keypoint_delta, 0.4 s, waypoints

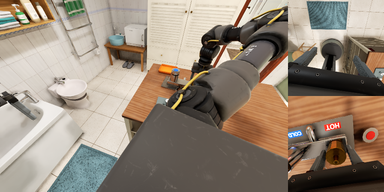R 359 457 586, 0 100 0, 93 0 -37, 60. L -353 258 121, 0 100 0, 52 0 86, 110. Base. Head -59 46. Camera 542, 0 72 70, 100 0 0

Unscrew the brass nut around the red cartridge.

R500500500546501482454500519 B500500500 E503500
